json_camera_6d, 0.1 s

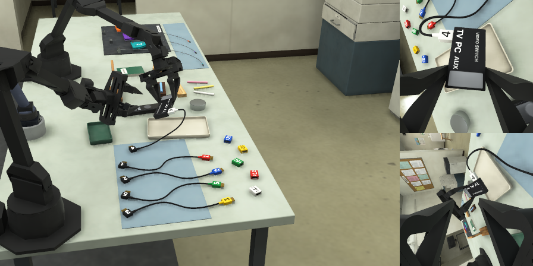R -186 -99 1484, 59 -3 80, -30 92 26, 38. L -107 -110 1649, 24 97 1, -85 20 49, 51. Camera 827, 2 -87 -50
{"right": {"position": [-0.186, -0.099, 1.484], "rotation": [0.748, 0.390, -0.537, -0.297, 0.920, 0.255], "gripper": 0.038}, "left": {"position": [-0.107, -0.110, 1.649], "rotation": [-0.472, 0.123, -0.873, -0.849, 0.202, 0.488], "gripper": 0.051}}

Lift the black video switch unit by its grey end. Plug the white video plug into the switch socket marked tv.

{"right": {"position": [-0.186, -0.098, 1.484], "rotation": [0.748, 0.388, -0.538, -0.295, 0.921, 0.255], "gripper": 0.038}, "left": {"position": [-0.104, -0.103, 1.652], "rotation": [-0.255, -0.013, -0.967, -0.951, 0.185, 0.248], "gripper": 0.041}}
